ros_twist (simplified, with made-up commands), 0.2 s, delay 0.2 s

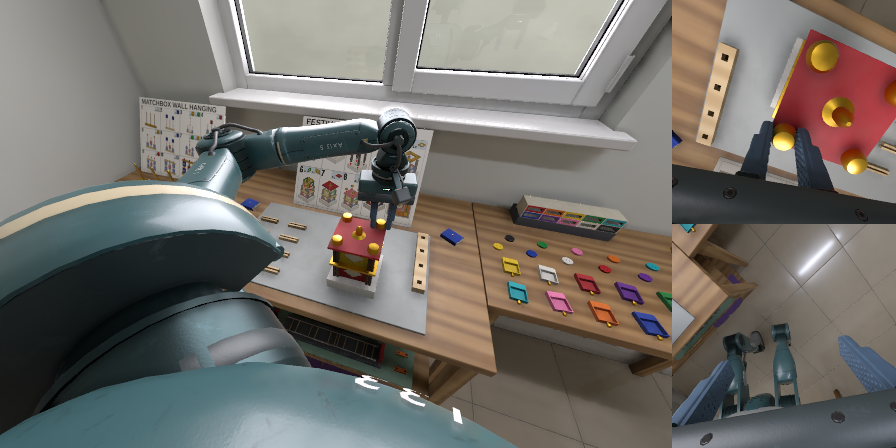R 360 -208 382, 0 0 -100, 0 -100 0, 110. L 433 300 169, 1 0 -100, -64 77 -1, 24. Base. Head 48 42. Camera 84 62 532, 49 56 -67, 75 -66 0

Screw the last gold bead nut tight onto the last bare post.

right_twist: {linear: {x: 0.000, y: 0.000, z: 0.000}, angular: {x: 0.00, y: 0.00, z: 0.00}}
right_gripper: {position: 0.110}
left_twist: {linear: {x: 0.000, y: 0.000, z: 0.014}, angular: {x: 0.01, y: -0.02, z: -0.04}}
left_gripper: {position: 0.000}
cmd_vel: {linear: {x: 0.000, y: 0.000}, angular: {z: 0.00}}
head: {pan: 0.00, tilt: 0.00}
